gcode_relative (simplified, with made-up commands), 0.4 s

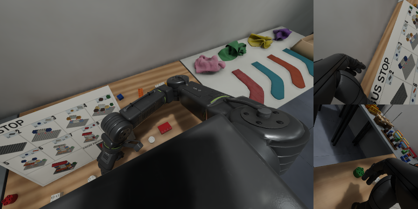R 191 108 85, 0 0 -100, -51 86 0, 44, tips 13 11 104, 20 68 105, 5 67 105, -9 34 55, -18 33 50. L 380 381 317, 0 0 -100, -82 57 0, 81, tips 13 10 103, 18 -89 104, 3 -90 105, -11 -90 102, -24 -88 86. Base. Camera 113 -28 561, 45 -23 -86, -45 -90 0

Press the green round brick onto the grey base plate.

T1 G91 G1 X-32.5 Y51.6 Z-20.4 A0.1 B-0.4 C4.2 S43.4
